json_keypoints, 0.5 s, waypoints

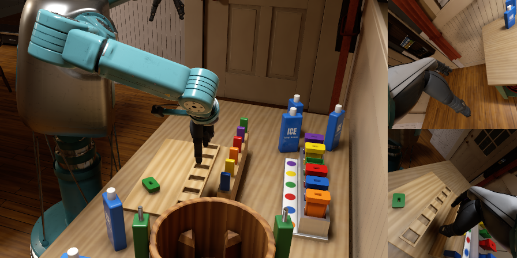R 313 -540 149, 1 0 -100, 51 86 0, 40, tips 15 9 124, 15 84 125, 6 44 74. L 398 173 303, 0 0 -100, -100 0 0, 96, tips 15 12 123, 21 -106 124, 4 -106 125. Base. Camera 67 -1277 628, 26 84 -48, 96 -29 0
{"right": {"points": [311.6, -539.7, 269.0, 297.5, -565.8, 149.0, 327.8, -514.2, 149.1], "thumb": [15.1, 8.9, 124.3], "index": [15.4, 83.9, 125.1], "middle": [6.3, 43.7, 74.2]}, "left": {"points": [398.0, 172.8, 423.3, 340.0, 172.8, 303.3, 456.0, 172.8, 303.3], "thumb": [15.2, 12.0, 123.1], "index": [21.2, -105.7, 124.2], "middle": [4.1, -106.2, 125.3]}, "base": [0.0, 0.0, 0.000]}

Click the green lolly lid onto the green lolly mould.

{"right": {"points": [226.3, -488.9, 231.2, 228.6, -518.9, 111.2, 225.3, -458.9, 111.2], "thumb": [15.1, 9.1, 124.3], "index": [15.4, 84.3, 125.1], "middle": [6.3, 43.7, 74.3]}, "left": {"points": [398.1, 172.8, 423.7, 340.1, 172.8, 303.6, 456.1, 172.8, 303.7]}}
